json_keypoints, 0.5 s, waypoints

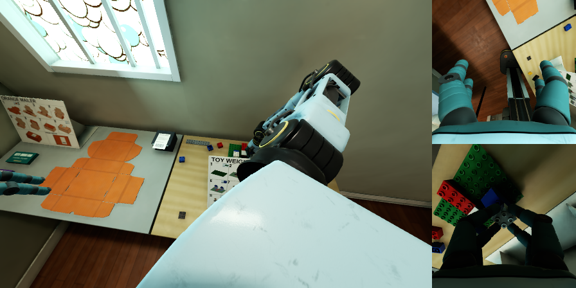R 197 -533 847, 0 0 -100, -97 26 0, 10, tips 20 -13 130, 19 14 131, -19 13 131, -19 -14 130. L 458 152 1266, 0 0 -100, 0 -100 0, 112, tips 19 66 131, 19 -66 131, -19 -66 131, -19 66 131. Base. Head -52 54. Camera 98 -59 1563, 36 -46 -81, -79 -62 0
{"right": {"points": [196.8, -533.8, 967.1, 211.1, -537.4, 847.1, 181.9, -529.5, 847.2], "thumb": [19.7, -12.7, 129.9], "index": [18.6, 13.8, 130.7], "middle": [-18.6, 13.1, 130.7], "ring": [-18.6, -13.5, 130.5]}, "left": {"points": [458.2, 151.5, 1386.4, 457.9, 85.8, 1266.3, 457.9, 217.5, 1266.4], "thumb": [18.6, 66.1, 131.0], "index": [18.6, -66.1, 131.1], "middle": [-18.6, -66.1, 131.1], "ring": [-18.6, 66.1, 131.0]}, "base": [0.0, 0.0, 0.000], "head": [-0.906, 0.942]}

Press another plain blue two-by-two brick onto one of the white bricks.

{"right": {"points": [207.9, -528.7, 1007.4, 229.7, -536.2, 887.3, 186.2, -520.0, 887.4], "thumb": [18.7, -23.1, 130.7], "index": [18.6, 23.1, 130.7], "middle": [-18.6, 23.2, 130.8], "ring": [-18.6, -23.3, 130.5]}, "left": {"points": [458.0, 151.8, 1386.3, 457.8, 86.0, 1266.3, 457.7, 217.7, 1266.4]}, "head": [-0.904, 0.941]}
